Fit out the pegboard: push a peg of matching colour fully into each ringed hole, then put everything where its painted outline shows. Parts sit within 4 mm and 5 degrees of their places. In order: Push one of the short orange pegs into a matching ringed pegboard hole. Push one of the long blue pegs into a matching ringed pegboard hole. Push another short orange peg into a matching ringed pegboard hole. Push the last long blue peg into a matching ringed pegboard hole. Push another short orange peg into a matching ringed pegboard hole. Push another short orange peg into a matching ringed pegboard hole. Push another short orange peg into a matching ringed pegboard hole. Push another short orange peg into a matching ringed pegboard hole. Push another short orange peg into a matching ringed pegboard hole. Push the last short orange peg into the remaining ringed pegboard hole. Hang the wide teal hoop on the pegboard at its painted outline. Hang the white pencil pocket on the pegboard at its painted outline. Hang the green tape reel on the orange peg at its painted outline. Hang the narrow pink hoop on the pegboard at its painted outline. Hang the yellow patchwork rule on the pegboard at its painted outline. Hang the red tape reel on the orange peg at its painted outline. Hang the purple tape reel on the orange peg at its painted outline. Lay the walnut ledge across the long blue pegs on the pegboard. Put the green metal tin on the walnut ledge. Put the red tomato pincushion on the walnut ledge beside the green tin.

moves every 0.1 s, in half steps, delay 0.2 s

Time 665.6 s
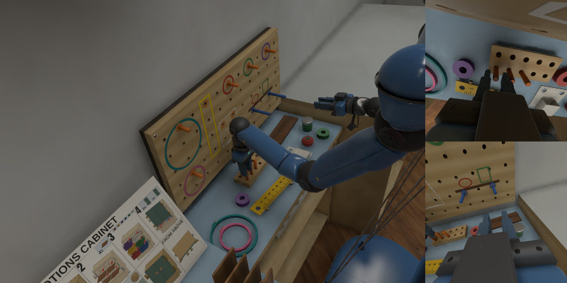C539 R575693532428523566567500574025e678686443 L496734482500600499557500582025e548683423

hold
hold
L500498500501500502475
hold
hold
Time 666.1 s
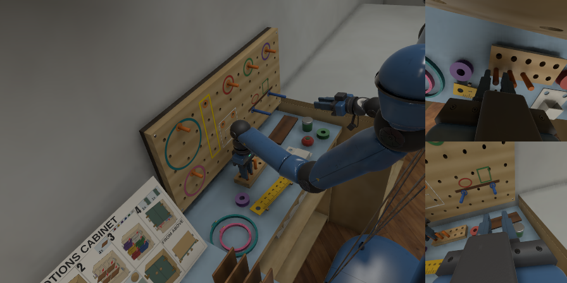C539 R575693532428523566567500574025e678686443 L496736482500600500557500582025e548683422

hold
hold
hold
hold
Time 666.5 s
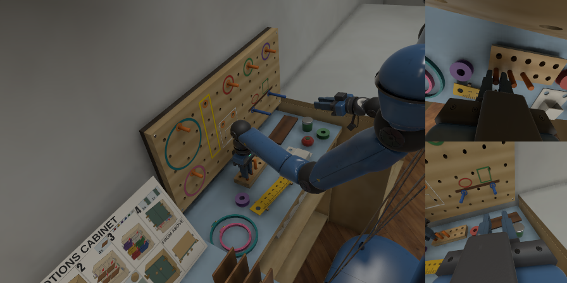C539 R575693532428523566567500574025e678686443 L496736482500600500557500582012e548683422

hold
L500482500
L500464500
L498450501501500502500
L496438501505500503500
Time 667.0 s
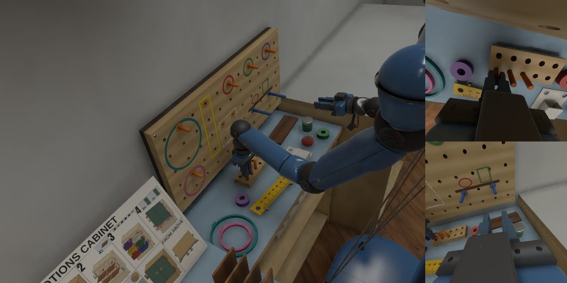C539 R575693532428523566567500574025e678686443 L496733482499600500557500582011e548683422

L487420501512500514500
L482408500521502524500
L477402501529502536500
L476402500535500544500
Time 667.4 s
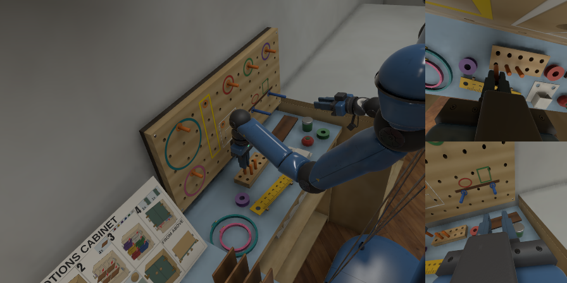C539 R575693532428523566567500574025e678686443 L494717483492599508557499582011e549684420

L477404498536500548500
L478406496538498549500
L480408496538498549500
L485406492536498551500
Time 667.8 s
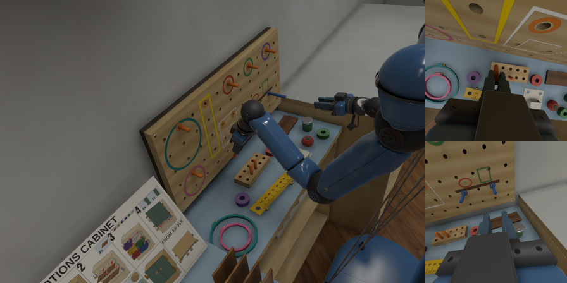C539 R575693532428523566567500574025e678686443 L489696482460586532558496581011e557690412

L487404488537498552500
L490402485537498552500
L491398484535498552500
L493398482533498551500
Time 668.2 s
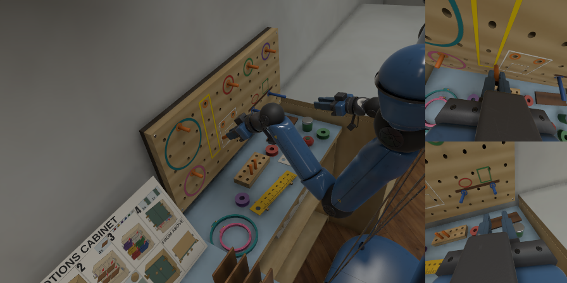C539 R575693532428523566567500574025e678686443 L486677480435558550558496581011e564694405

L494404481529498546500
L494416484527498540500
L491440492519498528500
L489464499512500516500
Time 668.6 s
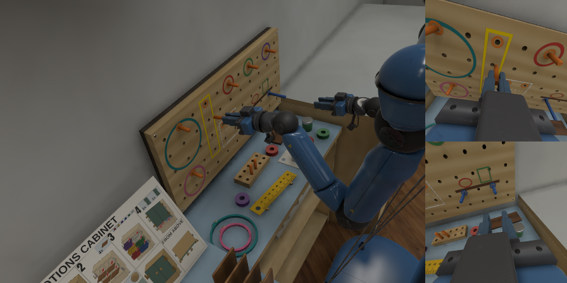C539 R575693532428523566567500574025e678686443 L484653476420513558558497581011e571697395

L493484501
hold
hold
L490500506500498500500
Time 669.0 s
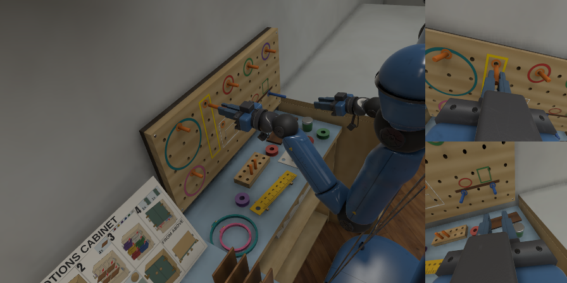C539 R575693532428523566567500574025e678686443 L482646475419500559559498581011e571697395

L481500514
L476500518
L472500519
L469498522
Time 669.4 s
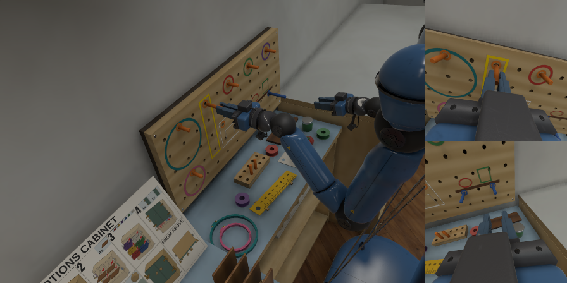C539 R575693532428523566567500574025e678686443 L480646477418500558558497581011e568697398

L464500526
L461500526
L466502524
L469502522
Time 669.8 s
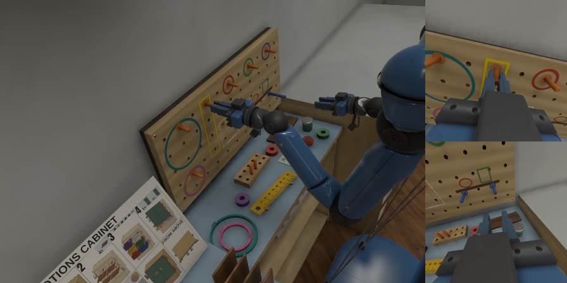C539 R576693532428523566567500574025e679686443 L475646481418500558558498581011e565695402

hold
hold
L467502523
L464502526
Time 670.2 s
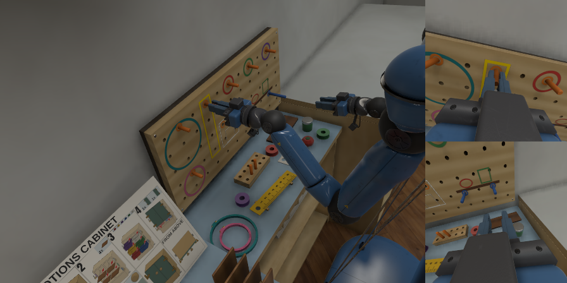C539 R576692531428523566567500574025e679686443 L474646481419500558558498581011e564695402

hold
hold
hold
L487504509
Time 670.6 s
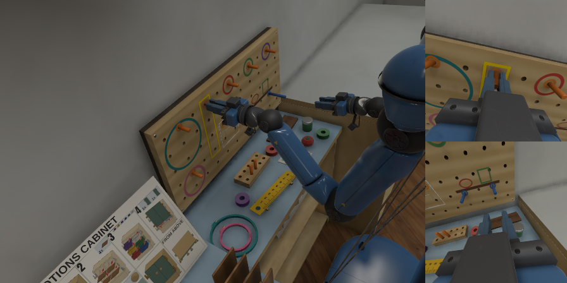C539 R575693532428523566567500574025e678686443 L471645483418500558558498582012e563694404

L487504509500500500514
L492504507
L495504504
L497504503
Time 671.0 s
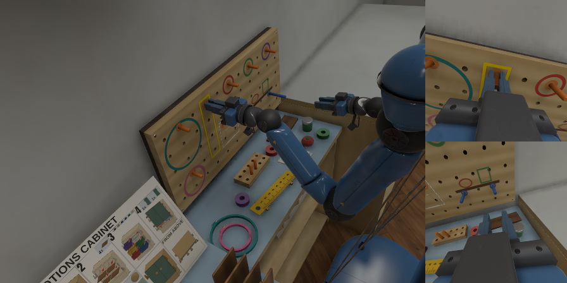C539 R575693532428523566567500574025e678686443 L471645483418500558558498582011e562694404

L505500496
L519496486
L533498477
L545504472497500497500
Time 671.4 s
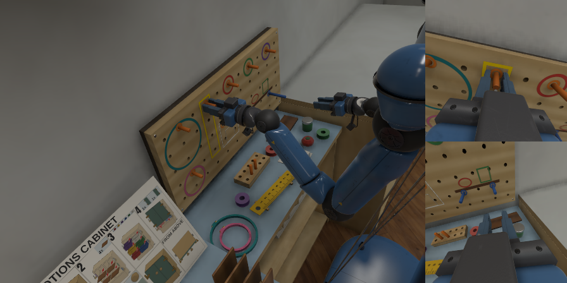C539 R575693533428524566567500574025e678686443 L471646483418500558558498582025e564695403

L549516471495500494500
L545542479487500482500
L542568490478500469500
L535586504470500460500
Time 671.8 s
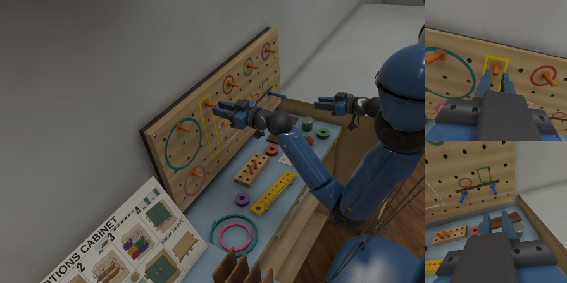C539 R575693532428523566567500574025e678686443 L481649477419505558558498582025e570697397

L529598512465498454500
L523602517464498452500
L519600518465500451500
L517600520464500449500
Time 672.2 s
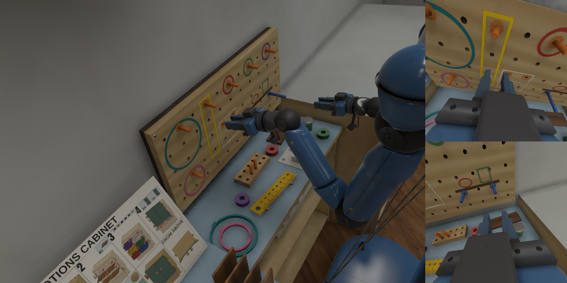C539 R575693532428523566567500574025e678686443 L488666478424538553557499582025e569697399

L517598520464500449500
L518596521464500449500
L520594523465500448500
L521594521467500449500
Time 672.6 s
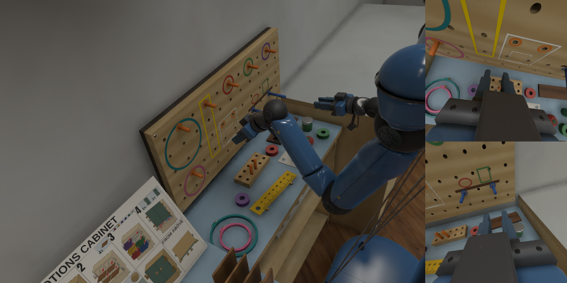C539 R575693532428523566567500574025e678686443 L492692483450579534556500583025e560691413

L523592520467500452500
L524588519470500457500
L523580514476500463500
L518562508485500476500
